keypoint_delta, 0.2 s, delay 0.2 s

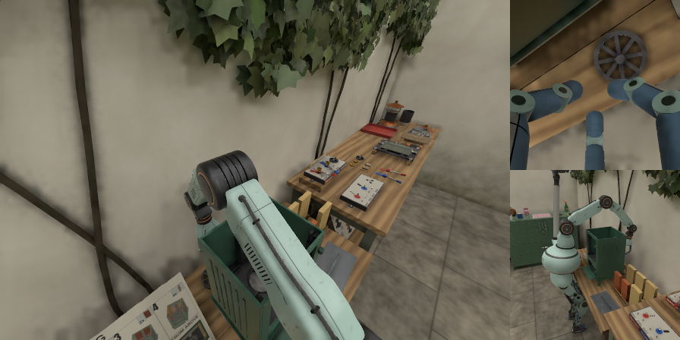R -169 722 487, 16 97 -17, -93 21 29, 28, tips 0 -22 147, 19 11 147, -19 11 146. Base. Head -45 34. Camera 897, 0 56 83, 100 0 0

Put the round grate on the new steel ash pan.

R478583480508497498499501496i500500500m500500500 B500500500 E501500
